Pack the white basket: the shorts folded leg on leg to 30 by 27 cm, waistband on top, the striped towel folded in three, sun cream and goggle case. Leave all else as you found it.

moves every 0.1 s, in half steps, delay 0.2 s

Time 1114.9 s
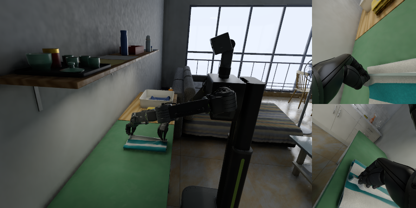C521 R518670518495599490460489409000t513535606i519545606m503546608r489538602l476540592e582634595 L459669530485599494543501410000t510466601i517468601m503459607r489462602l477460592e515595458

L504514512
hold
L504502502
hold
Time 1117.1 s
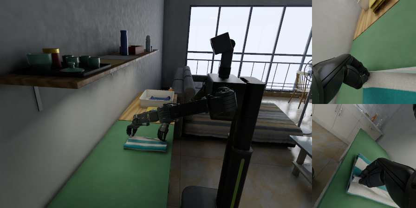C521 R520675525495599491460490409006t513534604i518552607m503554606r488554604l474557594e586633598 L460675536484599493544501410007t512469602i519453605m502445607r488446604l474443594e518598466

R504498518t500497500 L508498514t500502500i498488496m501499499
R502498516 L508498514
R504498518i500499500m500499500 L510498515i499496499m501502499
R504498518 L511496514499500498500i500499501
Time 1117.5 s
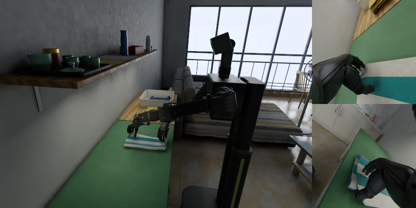C521 R520675527495599491460490409051t513507604i518571605m503570605r489568603l476571592e587632600 L461675538484599493544501410052t513492605i517426604m503428605r489432603l476429592e518598467

R505496522498500501500 L511496514i500500502m501503500
R505494526 L512492519498502497500i500502502m501503500
R505488532496500501500e511478527 L513488523498502494500i500503501m501503500e510512523
R505486529494500502500 L513484520497504492500i500503501e512510521
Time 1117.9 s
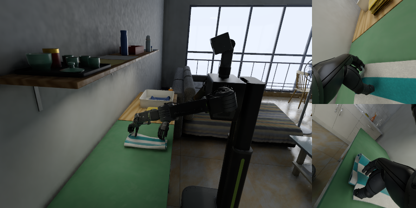C521 R520675530495599491460490409049t513508605i518570605m503570605r489570602l477572592e588630602 L462675541485599493544500410053t513492605i517423603m503428605r489430602l477428592e519599470

R502482522494500502500 L511480511498504491500i500503501e507508512
R499478508494500502500 L511478501497504490500i500503501e502502503
R496474498494500502500 L509474493497504490500i500503501e498498494
R494470487494500502500 L506470482496504488500i500503500m500499501e494494487
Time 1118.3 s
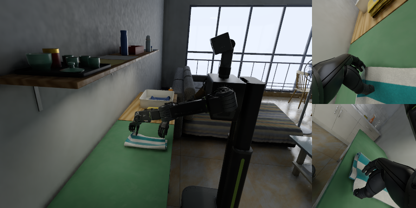C521 R521673535494599488460487409049t513508605i518570605m503570605r489570602l477572592e590628606 L464673544488599491543497410050t513492605i517427605m504432605r489430602l477428592e520600473

R491468479494500502500 L504468476496504488500i500503500e494496479
R491472476495500504500 L503470472497502490500m500498501e490496477
R493476478495500504500 L503476475497502492500i499502500
Lm500498500
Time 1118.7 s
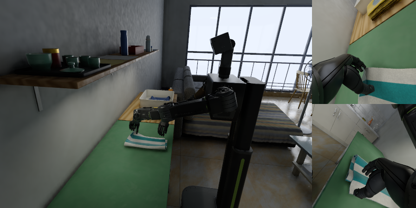C521 R520670535493599485460484410049t513509605i518570605m503570605r489570602l477572592e590627606 L465670543493599490541493409048t513492605i518429606m504432605r489430602l477428592e519599471

R500492490 L503490490
R501496494 Lm500498500
Li500502499m500497500
hold
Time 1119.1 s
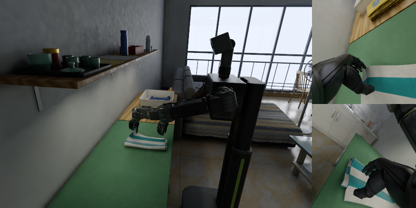C521 R519666532492598483460481410049t513509605i518570605m503570605r489570602l477572592e588627605 L465667540497599488539490409048t513492605i518430606m504431605r489430602l477428592e518598468

hold
hold
hold
hold
R497500505497500500500 L503494495i500500501
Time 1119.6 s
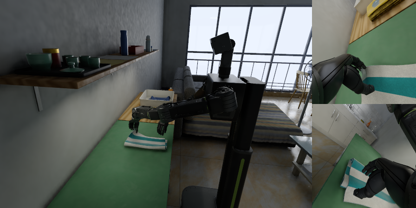C521 R519666532492598483461481410049t513508605i518570605m503570605r489570602l477572592e588627605 L465666540497599488539490409049t513492605i518432605m503429605r489430602l477428592e518598468

R493502513492500503500 L504488492503500500500i500499501m500500499
R484508528487500506500 L502478486m500501500
R478514537481500508500 L502468480506500501500
R475522540477500510500 L503462478507500502500m500501500
R474528538474502513500 L502460473507500502500m500501500
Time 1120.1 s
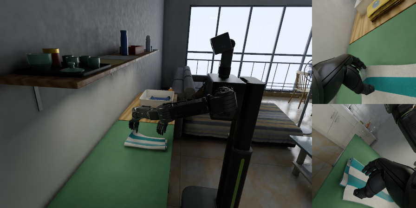C521 R517666533491597479461477411049t513509605i518570605m503570605r489570602l477572592e589627606 L465665539497599488539490409049t513492605i518431606m503429605r489430602l477428592e518597466

R478538533474502513500 L502458470507500502500
R480544526474502513500 L501458469507500502500i499499499m500501500
R486544518480502510500 L503464472
R492536509483500508500 L503474478m500502500
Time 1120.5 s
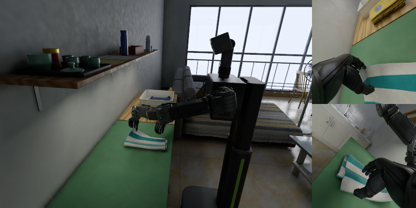C521 R513670539485593467462464415049t513509605i518570605m503570605r489570602l477572592e592628606 L465659536496600492539494408049t513492605i518431606m503429605r489430602l477428592e516595458

R495524504 L503484485i500498500
R498512501495500504500 L501490492
hold
hold
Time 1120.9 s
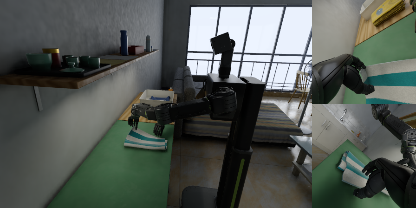C521 R511676541481589458464454419049t513509605i518570605m503570605r489570602l477572592e594632602 L465655532495600494539496408048t513492605i517431605m503430605r489430602l477428592e515593452

L502498499501500502500
Lm501501500
hold
hold
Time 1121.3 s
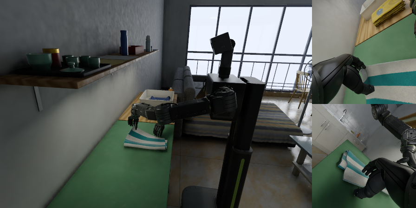C521 R511677541480588457464453419049t513509605i518570605m503570605r489570602l477572592e594632601 L465654532495600494539496408049t513492605i517430605m503430605r489430602l477428592e514593452

L503498498
hold
R496498498498500501500 Li500498501
R488498501496500501500
R478496502492500503500 Lm500501499
R471496505489500506500 Li500499500
R464494506487500506500
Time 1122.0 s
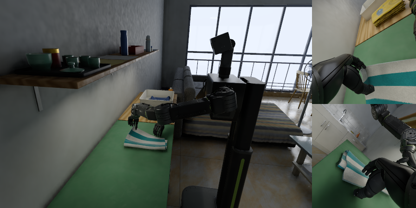C521 R510677541480588456465452420049t513509605i518570605m503570605r489570602l477572592e593633601 L465654532495600494539497408049t513492605i518429606m504430605r489430602l477428592e514593452

R458494505485500507500
R457494503487500506500 Li500500499
R457496503488500507500
R454496500488500507500
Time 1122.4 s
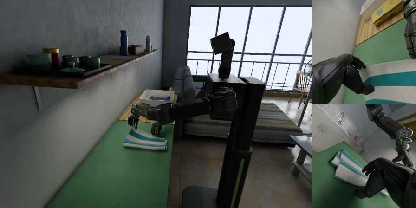C521 R505676542478584451466446423049t513509605i518570605m503570605r489570602l477572592e590634597 L465654532495600494539497408049t513492605i518429606m503431605r489430602l477428592e514593452

R455498497488502507500
R456498489489502506500 Lm501500501
R462498481491502505500 Li500501500m501499501
R474496467
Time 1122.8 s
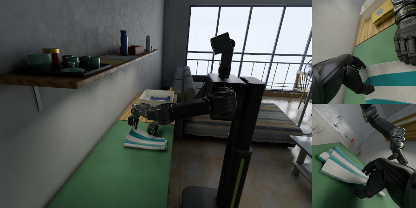C521 R497676542475580445468439427049t513509605i518570605m503570605r489570602l477572592e584636593 L465654532495600494539497408049t513492605i518430605m503431604r489430602l477428592e514593452

R489498460 Li499501500
R505498461
R519498472500500500500 Lm500499500
R534496481 Lm499499500
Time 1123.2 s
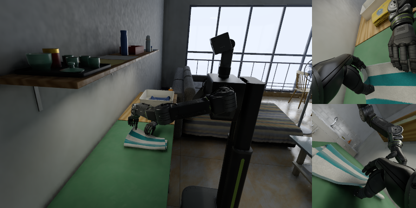C521 R492676538474577442469436430049t513509605i518570605m503570605r489570602l477572592e579636588 L465654532495600494539497408049t513492605i518430605m504430605r489430602l477428592e514593452

R544496488 Li499501501
R551498490
R554496491
R552498492
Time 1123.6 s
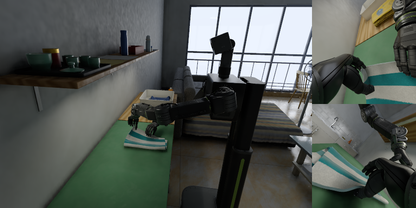C521 R496676535473577442469436430049t513509605i518570605m503570605r489570602l477572592e583637589 L465654532495600494539497408049t513492605i517430605m503430605r489430602l477428592e514593452

R551496493502500499500
R548498493506498498500 Li500501499m501499500
R543496494508498497500
R536496494
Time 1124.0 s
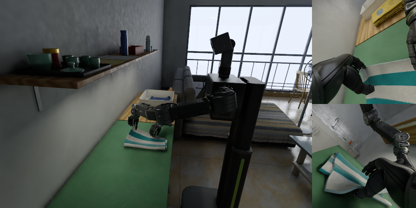C521 R504675534473577442468436430049t513509605i518570605m503570605r489570602l477572592e590638592 L465654532495600494539497408049t513492605i517430606m503430605r489430602l477428592e514593452

R528496496505500496500
R519498498
R510498500502500499500
hold
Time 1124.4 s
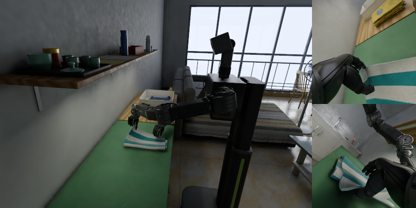C521 R509675533475579444468439428049t513509605i518570605m503570605r489570602l477572592e594637595 L465654532495600494539497408049t513492605i518430605m503430605r489430602l477428592e514593452

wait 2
Rt500502500i500497500m500497500r500497500l500499500
R503498500t500504500i500495500m500495500r500495500l500496500
Ri500495500m500495500r500495500
R504498502503500500500t500504500i500495500m500495500r500495500l500497500
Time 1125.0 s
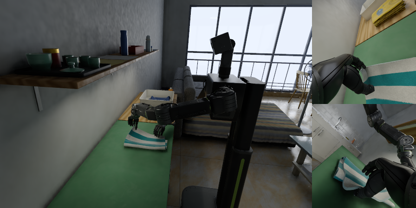C521 R511675533475580445468440427048t513509605i518569605m503569605r489569602l477571592e595636596 L465654532495600494539497408049t513492605i518430605m503430605r489430602l477428592e514593452

Rt500504500i500495500m500495500r500495500l500497500e500502497
R504498502t500504500i500495500m500495500r500494500l500497500 Li500500501
Rt500504500i500495500m500495500r500494500l500497500
R504498502502500499500t500505500i500495500m500495500r500494500l500497500 Lm500500501
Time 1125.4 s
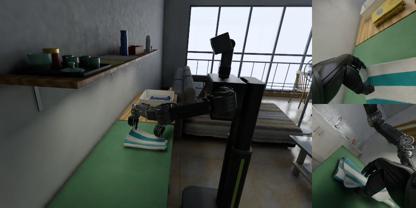C521 R511675534475580446468440427037t513513605i518563605m503563605r489563602l477567592e595636596 L465654532495600494539497408049t513492605i518430605m503430605r489430602l477428592e514593452

Rt500505500i500495500m500495500r500494500l500497500 Li500501500
R504498502t500506500i500495500m500495500r500494500l500497500 Lm500501500
Rt500506500i500495500m500495500r500494500l500497500
R504496502t500506500i500495500m500495500r500494500l500496500 Li500500499
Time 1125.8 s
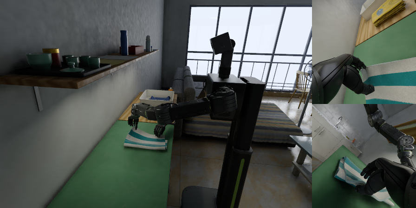C521 R511675534476581446467441426025t513519605i518557605m503556605r489555603l477563592e596636596 L465654532495600494539497408049t513492605i518430606m503430606r489430602l477428592e514593452

R504496502502500499500t500506500i500494500m500495500r500494500l500496500
Rt500506500i500494500m500495500r500494500l500495500
R503498500t499506500i500494500m500495500r500494499l500495500 Li499499500
R503498500t499506500i500494500m500494500r500494499l500494500 Lm500499499
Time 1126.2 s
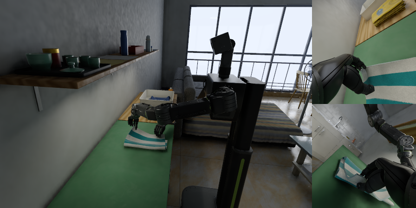C521 R512675535476581446467441426012t513525605i518551606m503550605r489548603l477559592e596636597 L465654532495600494539497408048t513492605i518431605m503431606r489430602l477428592e514593452

R503498500503500500500t500506499i500494499m500494499r500494500l500494500
R504498502t500507499i500493498m500494499l500494500
Rt500507499i500493498m500493499l500494499
Rt500505499i500496499m500497499l500493499
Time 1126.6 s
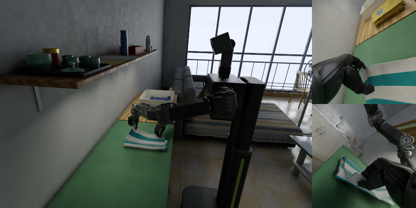C521 R512675535476581447467442426003t512530605i518545606m503545606r489542602l477553592e596635598 L465654532495600494539497408049t513492605i517430605m503430605r489430602l477428592e514593452

Rt502523491i498488495m501493496l501492500
Rt505540479i497479490m502488493 Lm501500501
Rt508548467i496473484m502484490
hold
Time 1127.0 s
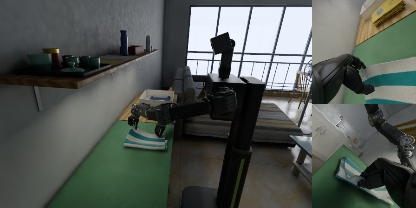C521 R512674535476582448467443425001t513530606i518543606m503544607r489539603l476544592e596635598 L465654532495600494539497408049t513492605i517430605m503430605r489430602l477428592e514593452

Rm504484491 Lm500501500
Rt507544468
hold
hold
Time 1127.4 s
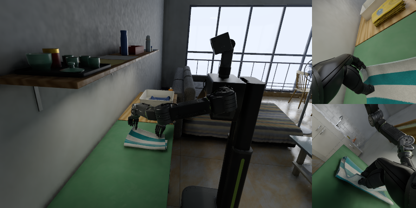C521 R512674535476582448467443425000t513534605i518544606m502544607r489538603l477540592e596635598 L465654532495600494539497408049t513492605i518430605m504430605r489430602l477428592e514593452

R502492493502500499500 L501498494
R502484486506500498500 L499496488
R504472476509500495500 L497494480
R504462466513500494500 L495492474
R503454459515500493500 L493490465
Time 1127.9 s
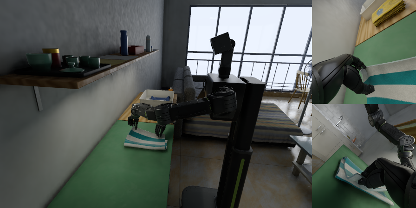C521 R512674535477582448467443425000t514534605i519544606m503544607r489538603l477540592e596635598 L465654532495600494539497408049t513492605i517430605m503430605r489430602l477428592e514593451

R503450452518500494500 L492490461503500500500
R503450449518500491500 L491490456i500500501
R502452445518500491500 L490490455503500500500
R503454442517500492500 L490488452503500500500
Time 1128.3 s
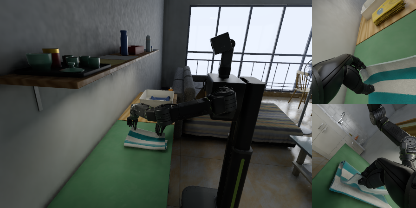C521 R513668530480587455465451420000t513534605i519544606m503544607r489538603l477540592e593631602 L463653527494600494539497408049t513492605i517430605m503430605r489430602l477428592e514592448

R501456440517500492500 L489486450
R500456439516500495500 L488484449504500502500i500500499e502490460
R499458437516500495500 L488482446
R498460436516502495500 L487482444504498502500
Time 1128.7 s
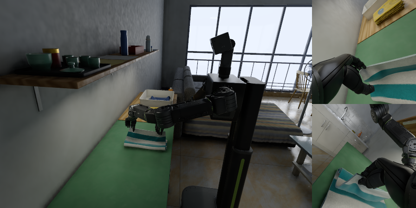C521 R513661521484592464463460416000t513534605i519544606m503544607r489539603l477540592e586630602 L461652520494600496539498408049t513492605i518431606m503430605r489430602l477428592e515592441

R496462434515502493500 L487482441504498502500
R497464431515502493500 L487482441504498502500
R497470431513500494500 L487484441504498502500i499498500
R500478432513500494500e452516433 L487488439504498502500
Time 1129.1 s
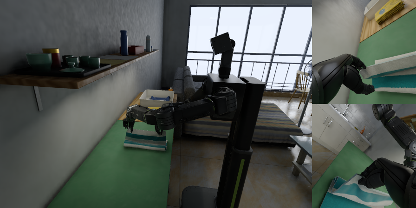C521 R512656513486595471462468413000t513534605i519544606m503544607r489539603l477540592e578631596 L459650513493600498540500408048t513492605i518431605m503431605r489430602l477428592e515591434

R498484433511500494500e463520424 L486492437504498502500
R497490431509500495500e467520422 L486494437504498502500
R497494431509500495500 L486496437504498502500i499497500m501500500
R496498434508500497500m502483490 L489498440504496502500
